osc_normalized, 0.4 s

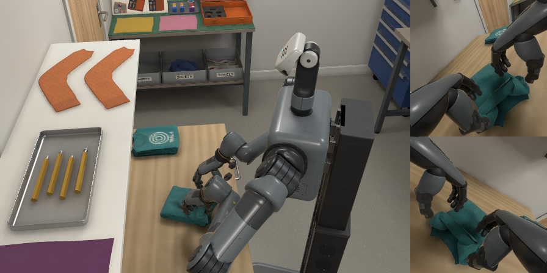R 353 -63 83, -9 12 -99, 98 21 -7, 50, tips 17 14 123, 27 80 125, 6 80 125, -16 80 121. L 354 55 84, -10 -13 -99, -97 21 7, 50, tips 17 -14 123, 27 -80 125, 6 -80 125, -16 -80 121. Base. Camera 49 1025 1273, 22 -74 -64, -96 -27 -2

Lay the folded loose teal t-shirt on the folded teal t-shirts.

[-0.054, 0.002, -0.188, -0.001, -0.094, 0.001, -0.11, 0.000, 0.000, 0.000, 0.000, 0.000, 0.000, 0.000, 0.000, 0.000, 0.000, 0.000, 0.000, -0.053, -0.007, -0.185, 0.002, -0.096, 0.000, -0.11, 0.000, 0.000, 0.000, 0.000, 0.000, 0.000, 0.000, 0.000, 0.000, 0.000, 0.000, 0.000, 0.000, 0.000, 0.000]
